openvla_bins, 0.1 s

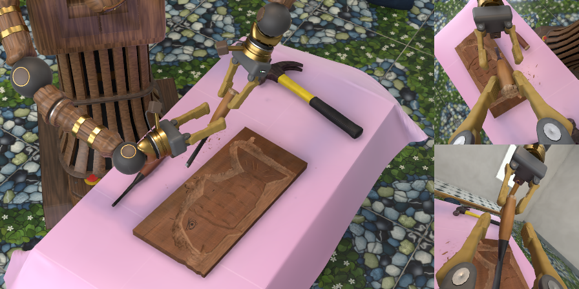R -14 -62 1642, 85 -44 28, 49 48 -73, 60. L 29 -107 1637, -44 76 48, -53 -65 55, 26. Camera 1386, 2 -66 -75

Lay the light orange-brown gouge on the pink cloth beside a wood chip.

128 128 128 128 128 128 154 128 128 128 128 128 128 0
